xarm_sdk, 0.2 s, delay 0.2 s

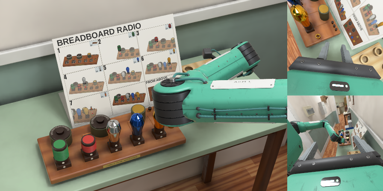R 480 -225 461, 9 99 -7, 99 -10 -9, 110. L 568 236 128, 49 44 -75, 67 -74 -1, 36. Camera -190 1024 1082, 59 -45 -67, -60 -80 1
right.set_servo_cartesian([480.2, -225.5, 460.9, -127.6, -83.4, 32.3])
right.set_gripper_position(850)
left.set_servo_cartesian([567.8, 236.0, 128.3, -179.5, -41.0, 41.6])
left.set_gripper_position(277)

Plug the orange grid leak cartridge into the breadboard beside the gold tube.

right.set_servo_cartesian([480.5, -226.1, 460.9, -127.9, -83.5, 32.6])
left.set_servo_cartesian([577.0, 147.4, 96.4, -179.8, -41.8, 25.8])
